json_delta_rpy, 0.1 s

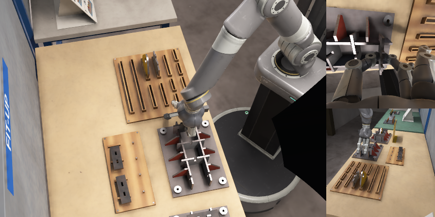R 445 -177 72, -8 -10 -99, -59 -79 13, 0, tips 0 -12 175, 30 107 171, 0 10 178, -30 98 175. Base. Camera 1134 242 1477, -41 -33 -85, -66 75 3

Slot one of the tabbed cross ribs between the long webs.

{"arm": {"position": {"x": 0.0, "y": -0.1, "z": -2.8}}}
